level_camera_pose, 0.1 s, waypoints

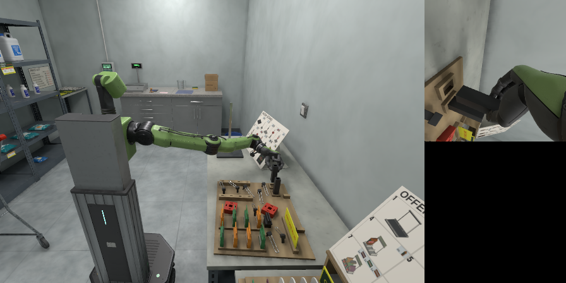R 346 607 981, -6 33 -94, 100 0 -6, 20, tips 15 27 124, 24 62 125, 7 62 125, -10 41 58. Base. Camera 1579, 0 42 91, 100 -1 0
R586652495494533406600500494020t500500500i500500500m500500500r500500500 B500500500

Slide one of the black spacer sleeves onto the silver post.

R586640495494533406600500494005t503525491i498487495m499488495r500500499
